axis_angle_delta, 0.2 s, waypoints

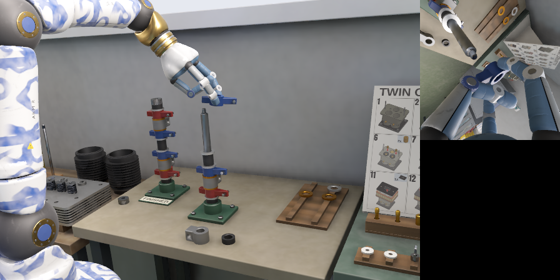R 511 -28 1075, 34 -49 -80, 46 -66 60, 35, tips 0 29 102, 21 9 148, -22 10 148. Base. Camera -173 -727 1268, 66 69 -28, 70 -71 -9

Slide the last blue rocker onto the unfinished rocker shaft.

position: -0.3 3.1 0.2; rotation: -0.20 -0.09 -0.98 24.5; gripper: 2.0; thumb: 0.0 0.0 0.0; index: -0.7 -0.1 -0.2; middle: 0.7 -0.1 -0.2
base: 0.0 0.0 0.0
